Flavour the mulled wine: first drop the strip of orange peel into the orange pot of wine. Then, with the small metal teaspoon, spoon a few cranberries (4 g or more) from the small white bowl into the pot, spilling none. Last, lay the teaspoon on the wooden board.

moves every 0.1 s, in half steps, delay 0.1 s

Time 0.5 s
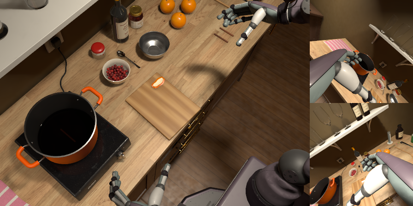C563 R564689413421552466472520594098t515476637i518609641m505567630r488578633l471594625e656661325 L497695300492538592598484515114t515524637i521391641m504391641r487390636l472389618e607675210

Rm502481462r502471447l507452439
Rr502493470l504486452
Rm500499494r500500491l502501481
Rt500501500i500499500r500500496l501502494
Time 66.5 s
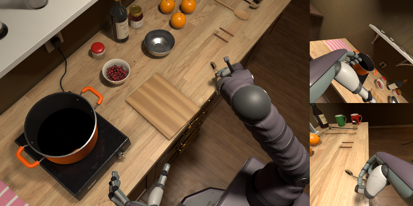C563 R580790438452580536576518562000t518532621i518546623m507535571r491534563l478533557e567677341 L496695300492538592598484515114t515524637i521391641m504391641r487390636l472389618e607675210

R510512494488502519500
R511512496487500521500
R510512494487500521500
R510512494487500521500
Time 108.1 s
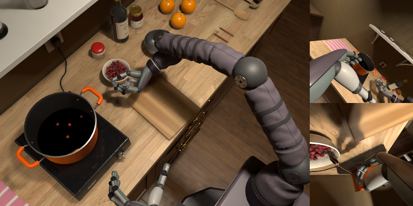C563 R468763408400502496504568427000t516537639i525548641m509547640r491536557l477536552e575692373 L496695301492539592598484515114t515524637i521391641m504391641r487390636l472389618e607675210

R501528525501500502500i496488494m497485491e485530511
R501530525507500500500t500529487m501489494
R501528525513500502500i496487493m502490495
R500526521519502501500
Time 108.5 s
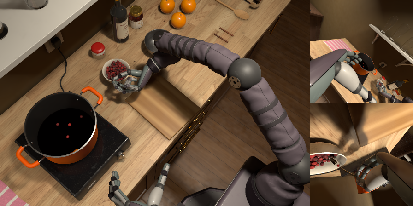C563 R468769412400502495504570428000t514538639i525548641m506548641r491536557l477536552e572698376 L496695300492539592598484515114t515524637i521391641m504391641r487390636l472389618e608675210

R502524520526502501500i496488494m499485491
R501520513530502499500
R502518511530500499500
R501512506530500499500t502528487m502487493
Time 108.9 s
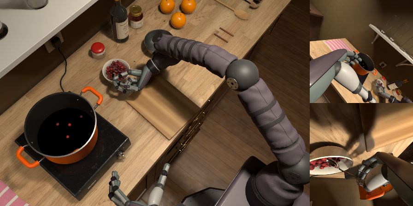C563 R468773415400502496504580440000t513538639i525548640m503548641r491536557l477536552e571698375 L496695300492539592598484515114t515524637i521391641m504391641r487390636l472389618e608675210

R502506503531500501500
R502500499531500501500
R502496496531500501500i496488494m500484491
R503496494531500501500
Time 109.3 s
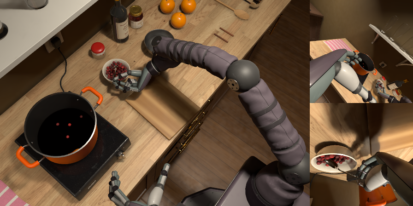C563 R468774416400502496504589454000t513538639i525547640m507549641r491536557l477536552e571695373 L496695300492539592598484515114t515524637i521391641m504391641r487390636l472389618e608675210

R502494492532500500500t503528488m498483490
R501492490532502500500m497482488
R500492488530502499500m496481488
R501492486530500499500
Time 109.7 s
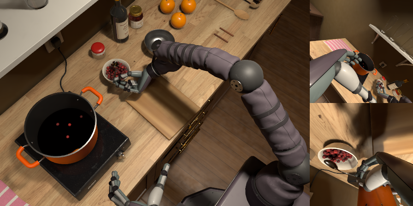C563 R468773415400503497503595469000t513538639i525547640m507549641r491536557l477536552e572692371 L496695300492539592598484515114t515524637i521391641m504391641r487390636l472389618e608675210

R502490487531500501500t505528487m500485491
R502490487531500501500m502487493
R502494487531500501500
R502494487531500501500i495488494m499483490
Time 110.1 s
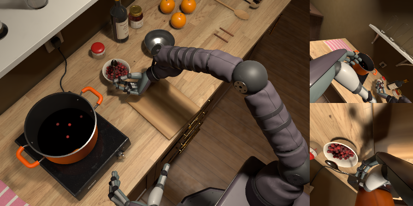C563 R468772413400503498503599486000t512538639i525547640m507549641r491536557l477536552e573687367 L496695300492539592598484515114t515524637i521391641m504391641r487390636l472389618e608675210

R501496486531500501500t506527488m498481489
R502496487530500499500
R503496489530500499500i496485492m503486492
R501496490531500501500
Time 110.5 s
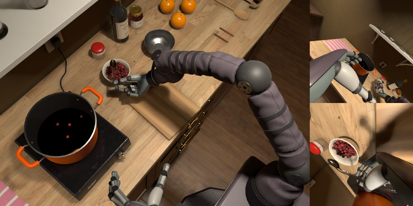C563 R468772411400503498503600505000t513538639i524548641m505549641r491536557l477536552e575684365 L496695300492539592598484515114t515524637i521391641m504391641r487390636l472389618e607675210

R501496490531500501500m500485491
R501496490531500501500t506528488i495487494m497481489
R504494491531500501500
R503494489531500501500m501484491
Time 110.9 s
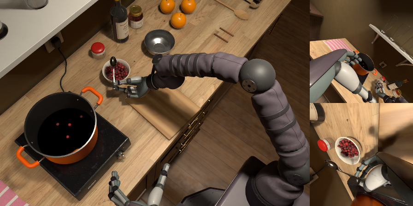C563 R468771410400503498503598520000t513538639i526547640m506549641r491536557l477536552e577683366 L496695300492539592598484515114t515524637i521391641m504391641r487390636l472389618e607675210

R502496492528500500500i494486493m497481488e531506530
R500496493519500501500
Rm500484490
Ri496484492m498482489
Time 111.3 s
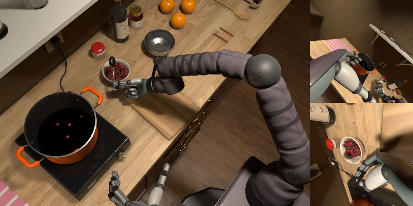C563 R468771409400503499502594534000t514538639i524548641m508548641r491536557l477536552e581684370 L496695300492539592598484515114t515524637i521391641m504391641r487390636l472389618e607675210

Ri496484491m499484490
Ri495483491m504491495
Rt504529487i494485492m501488493
R503494498496500500500m498485491
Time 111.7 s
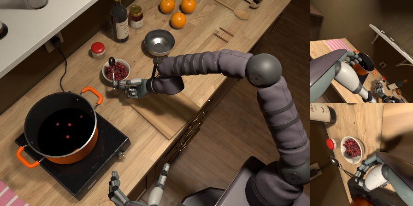C563 R468771409400503499502594535000t517537639i525548641m507547640r491536557l477536552e582684371 L496695300492539592598484515114t515524637i521391641m504391641r487390636l472389618e607675210

R502490496486500499500
R501484495475502496500m500487492
R500480493466502494500t503529487m501488493
R501480495464502493500
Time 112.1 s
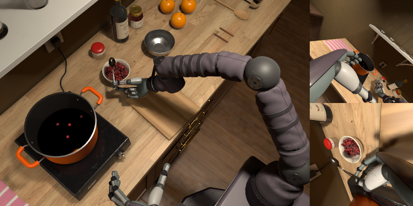C563 R468770408400503499503597526000t516537639i526548641m504547640r491536557l477536552e580682367 L496695301492539592598484515114t515524637i521391641m504391641r487390636l472389618e607675210

R504478495461504493500
R504478495458504492500i493484491
R503478494457504493500
R503478494457504493500
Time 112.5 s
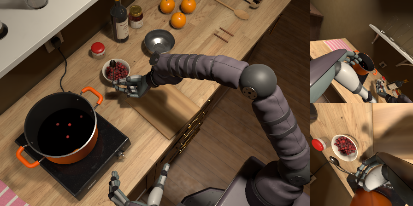C563 R468767408400507499507600504000t516537639i523549641m505547640r491536557l477536552e575680359 L496695300492539592598484515114t515524637i521391641m504391641r487390636l472389618e607675210

R503478494459502494500t502528488i496481490
R501478495459502494500
R503478494459502494500t500527488i499479489m501490494
R502478496459502494500t498526488i503477487m501493496
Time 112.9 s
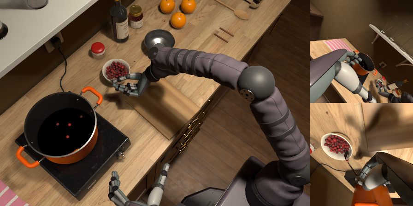C563 R468764407401511499511597479000t519540639i515550640m504543638r491536557l477536552e573680358 L496695300492539592598484515114t515524637i521391641m504391641r487390636l472389618e607675210

R503478494458502495500t496525488
R501478495458502495500t493527488i497479489m499493496
R503478494458502495500i496481490
R501478495460502495500
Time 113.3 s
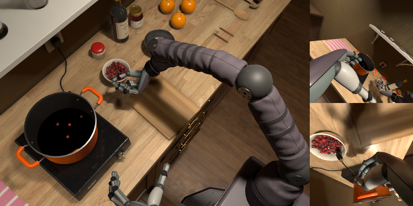C563 R468760406401515497514588454000t521537639i525549641m506544639r491536557l477536552e573682361 L496695300492539592598484515114t515524637i521391641m504391641r487390636l472389618e607675210

R501480495465502495500t492528487i495483491
R502484496472502495500
R502488496
R502492496491500501500i493487493m500489494
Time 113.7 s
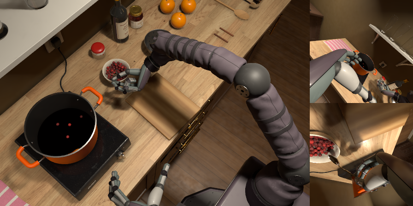C563 R469758405402517495516578439000t519537639i528547640m506547640r491536557l477536552e573684363 L496695301492539592598484515114t515524637i521391641m504391641r487390636l472389618e607675210

hold
R502498499
Rt495529487i494485492m498488493
hold
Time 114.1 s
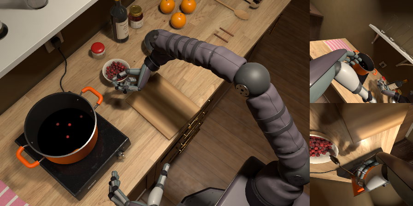C563 R469757405401516495516577438000t518537639i525548640m507547640r491536557l477536552e573684364 L496695300492539592598484515114t515524637i521391641m504391641r487390636l472389618e607675210

R503500501496498505500
R503506505487498510500t495528487i496483491
R505512509480496514500
R504516511477496516500
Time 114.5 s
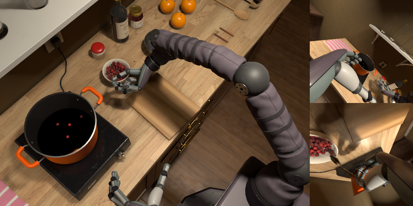C563 R469758405401513494514575435000t516537639i525548640m505547640r491536557l477536552e573686365 L496695300492538592598484515114t515524637i521391641m504391641r487390636l472389618e607675210

R504520511479496515500i494486493
R504524514481498511500t497529487i494488494
R504530514485498506500
R502532515i495486493m500486492
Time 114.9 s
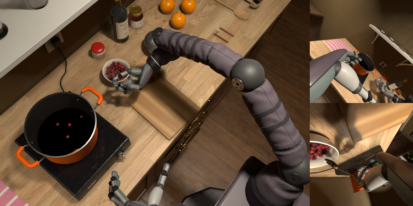C563 R469762408401504491510566426000t513537639i524547640m505549641r491536557l477536552e573694373 L496695300492539592598484515114t515524637i521391641m504391641r487390636l472389618e608675210

R502536515
R502536515504500500500
R500536512514500501500
R500532512522500501500
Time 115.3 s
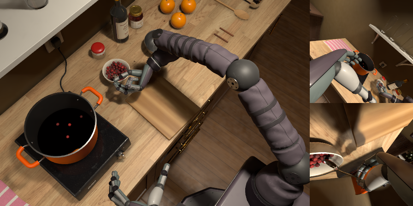C563 R469767410401504490510566426000t513537639i524547640m506549641r491536557l477536552e572698376 L496695301492539592598484515114t515524637i521391641m504391641r487390636l472389618e608675210

R502530511528500500500t500528488m499485492
R502528508530500499500
R502524508531500501500
R501522506528500500500e488492484
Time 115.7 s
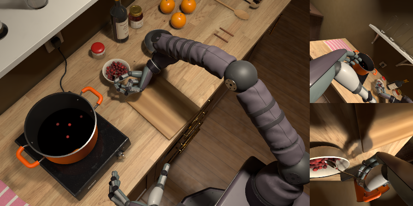C563 R469773412401505491510578438000t513537639i524547640m504549641r491536557l477536552e570698375 L496695300492539592598484515114t515524637i521391641m504391641r487390636l472389618e608675210

R502514503521502500500
hold
R502502499
hold
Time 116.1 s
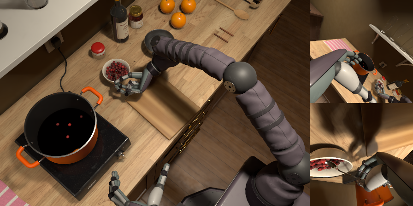C563 R469775413401506492510583445000t513537639i524547640m504549641r491536557l477536552e569697373 L496695300492539592598484515114t515524637i521391641m504391641r487390636l472389618e608675210

hold
hold
hold
Rt501528487m501485491
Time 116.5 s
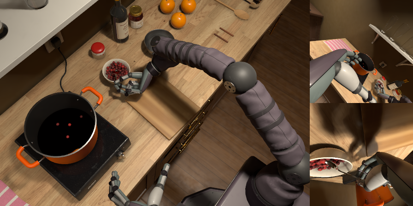C563 R469776413401506492510583445000t513537639i524547640m504549641r491536557l477536552e569697373 L496695300492539592598484515114t515524637i521391641m504391641r487390636l472389618e608675210

hold
hold
hold
hold
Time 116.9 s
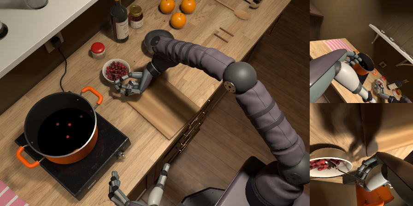C563 R469776413401506492510583445000t513537639i524547640m504548640r491536557l477536552e569697373 L496695300492539592598484515114t515524637i521391641m504391641r487390636l472389618e608675210

hold
hold
hold
hold
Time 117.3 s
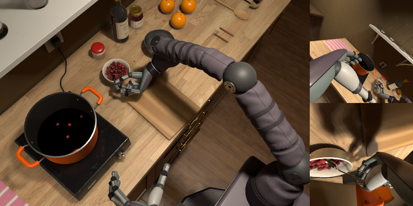C563 R469776413401506492510583445000t513537639i524547640m504548640r491536557l477536552e569697373 L496695300492539592598484515114t515524637i521391641m504391641r487390636l472389618e608675210

hold
Rt502529487i495485492
hold
hold
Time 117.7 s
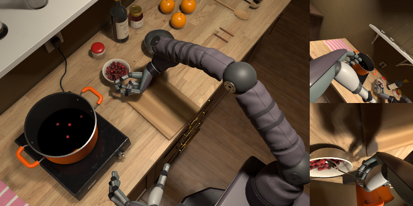C563 R469776413401506492510583445000t513537639i523547640m503548640r491536557l477536552e569697373 L496695300492539592598484515114t515524637i521391641m504391641r487390636l472389618e608675210

hold
hold
hold
hold
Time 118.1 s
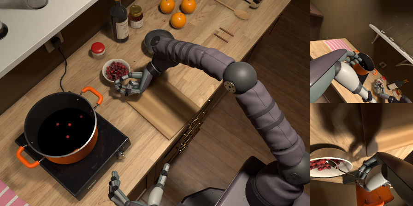C563 R469776413401506492510583445000t513537639i522547640m503548640r491536557l477536552e569697373 L496695300492539592598484515114t515524637i521391641m504391641r487390636l472389618e608675210

hold
hold
hold
hold
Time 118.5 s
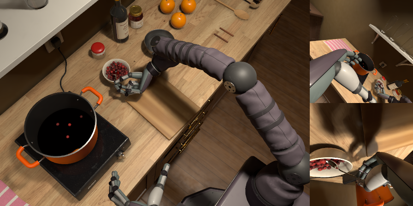C563 R469776413401506492510583445000t513537639i522547640m503548640r491536557l477536552e569697373 L496695300492539592598484515114t515524637i521391641m504391641r487390636l472389618e608675210

hold
hold
hold
hold
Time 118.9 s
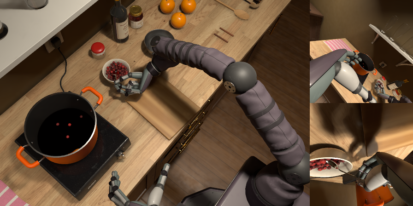C563 R469776413401506492510583445000t513537639i522547640m503548640r491536557l477536552e569697373 L496695300492539592598484515114t515524637i521391641m504391641r487390636l472389618e608675210

hold
hold
hold
hold
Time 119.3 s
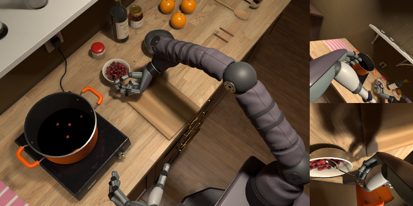C563 R469776413401506492510583445000t513537639i522547640m503548640r491536557l477536552e569697373 L496695300492539592598484515114t515524637i521391641m504391641r487390636l472389618e608675210

hold
hold
Ri497484492m502484491
hold
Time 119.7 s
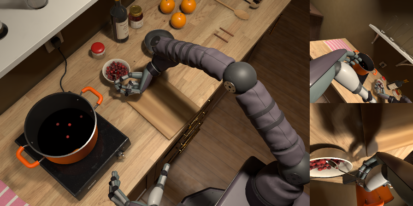C563 R469776413401506492510583445000t513537639i522547640m504548640r491536557l477536552e569697373 L496695300492539592598484515114t515524637i521391641m504391641r487390636l472389618e608675210

hold
hold
Rt503529487i496487493
hold
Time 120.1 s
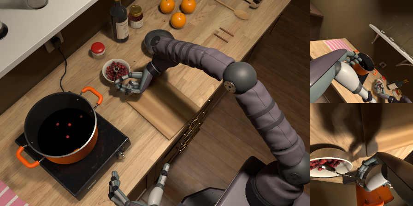C563 R469776413401506492510583445000t513537639i524545639m510548640r491536557l477536552e569697373 L496695300492539592598484515114t515524637i521391641m504391641r487390636l472389618e608675210

hold
Rt504530487i495488494m495483490
hold
hold
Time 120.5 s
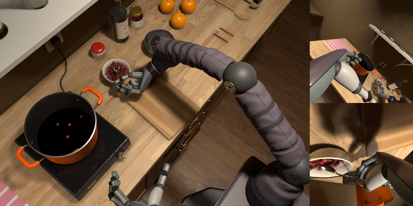C563 R469776413401506492510583445000t512537639i525545639m508549641r491536557l477536552e569697373 L496695300492539592598484515114t515524637i521391641m504391641r487390636l472389618e608675210

Rt506530487m497482489
hold
hold
Rt507530487
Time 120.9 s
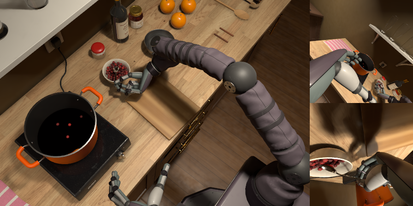C563 R469776413401506492510583445000t512537639i525544639m508549641r491536557l477536552e569697373 L496695300492539592598484515114t515524637i521391641m504391641r487390636l472389618e608675210

hold
hold
Rt508530486m497482488
hold
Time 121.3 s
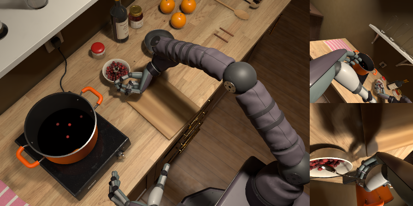C563 R469776413401506492510583445000t512537639i525544639m508549641r491536557l477536552e569697373 L496695300492539592598484515114t515524637i521391641m504391641r487390636l472389618e608675210

hold
Rt509531486i494487493m501484490
hold
hold
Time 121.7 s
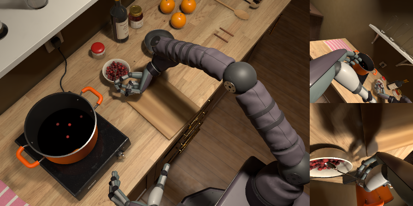C563 R469776413401506492510583445000t513536639i524546640m500547639r491536557l477536552e569697373 L496695300492539592598484515114t515524637i521391641m504391641r487390636l472389618e608675210

Ri495486492m505486492
hold
hold
Rm495485491
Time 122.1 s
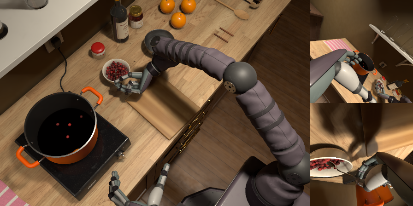C563 R469776413401506492510583445000t516536639i523546640m510547639r491536557l477536552e569697373 L496695300492539592598484515114t515524637i521391641m504391641r487390636l472389618e608675210

hold
hold
hold
hold
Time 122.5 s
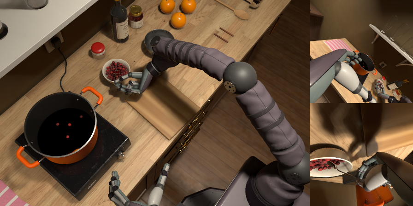C563 R469776413401506492510583445000t516536639i523546640m509547639r491536557l477536552e569697373 L496695300492539592598484515114t515524637i521391641m504391641r487390636l472389618e608675210

hold
hold
hold
R499484498496500500500
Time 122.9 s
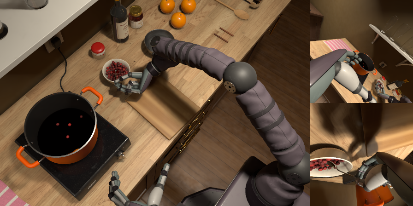C563 R469776413401506492510583445000t516536639i523546640m509547639r491536557l477536552e569697373 L496695300492539592598484515114t515524637i521391641m504391641r487390636l472389618e608675210

R498468497489502502500
R498456497484504500500
R498452497479506500500
R499452498478506501500
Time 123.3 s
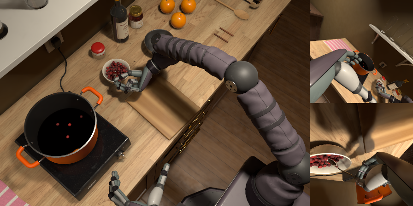C563 R469770413400506494508579439000t517536639i523547640m509547639r491536557l477536552e570695373 L496695300492539592598484515114t515524637i521391641m504391641r487390636l472389618e608675210

R499454498473506502500
R498458501469506502500
R495460503466508501500
R494464506464508502500t504532485i496486493
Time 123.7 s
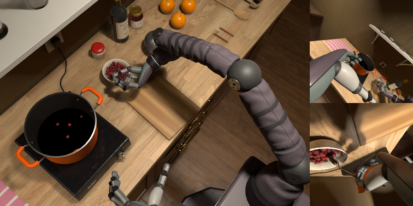C563 R468764413400504496506569428000t517536640i523547640m509546639r491536557l477536552e572695374 L496695300492539592598484515114t515524637i521391641m504391641r487390636l472389618e608675210

R495472507464508502500
R496482509465508504500
R497492511465508504500
R500500516466508506500
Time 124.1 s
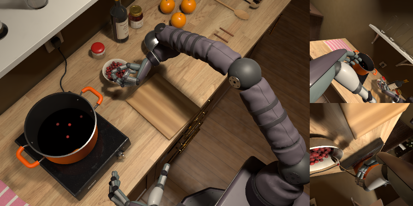C563 R467760415400503500501553415000t517536639i522548641m509546639r491536557l477536552e573697376 L496695300492539592598484515114t515524637i521391641m504391641r487390636l472389618e608675210

R501508518470506504500
R502516524
R502526524494502501500
R503528521510500501500
